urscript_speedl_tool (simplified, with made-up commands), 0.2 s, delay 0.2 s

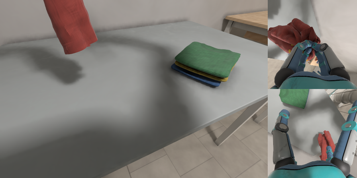R 116 -195 329, 0 100 0, -93 0 -38, 126, tips 0 -73 123, 97 0 108, 0 72 123, -97 0 108. L -202 -205 299, 16 63 76, -65 -51 56, 0, tips 0 4 123, 8 0 125, 0 -10 123, -10 0 125. Base. Head -22 42. Camera 263, 0 67 74, 100 0 0

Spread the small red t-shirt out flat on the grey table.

right: speedl(in_tool([0.000, 0.000, 0.000, 0.00, 0.00, 0.00]), a=5)
right: rq_move(0)
right: set_thumb([0.000, 0.000, 0.000])
right: set_index([0.000, 0.000, 0.000])
right: set_middle([0.000, 0.000, 0.000])
right: set_ring([0.000, 0.000, 0.000])
left: speedl(in_tool([-0.021, 0.021, -0.034, -0.04, -0.05, 0.00]), a=5)
left: rq_move(255)
left: set_thumb([0.000, 0.000, 0.000])
left: set_index([0.000, 0.000, 0.000])
left: set_middle([0.000, 0.000, 0.000])
left: set_ring([0.000, 0.000, 0.000])
set_base([0.000, 0.000, 0.00])
set_head([0.00, 0.00])
